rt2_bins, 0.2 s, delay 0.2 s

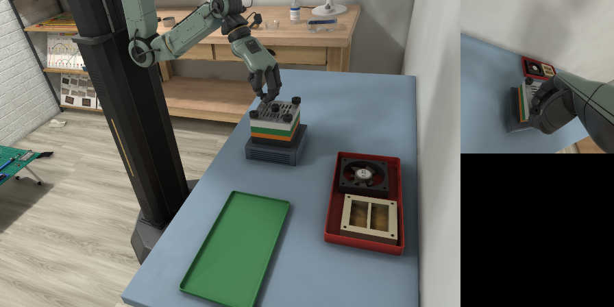R 458 -16 154, -1 0 -100, 90 -44 -1, 24, tips 20 35 148, 31 79 149, 8 78 149, -13 52 67. Camera 876 -818 623, -46 66 -60, 86 50 -12

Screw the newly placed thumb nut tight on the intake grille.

0 128 128 128 129 129 173 212 128 127 129 128 127 129 128 128 128 128 128 128
